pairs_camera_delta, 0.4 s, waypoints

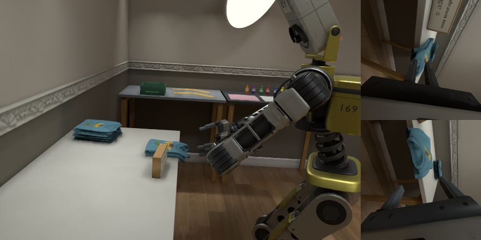R 111 87 1360, -96 29 -6, -26 -92 -30, 92. L 86 126 1202, -93 19 31, -25 -95 -18, 20. Base. Camera 1255, 6 -96 -27

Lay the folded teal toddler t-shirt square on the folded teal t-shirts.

R: position x=-13 y=+16 z=-3 grip=-3 | L: position x=-1 y=+15 z=+10 rotation rx=+0.0 ry=-0.8 rz=-0.2 grip=+36 | base forward=+0 left=+0 turn_left=+0.0
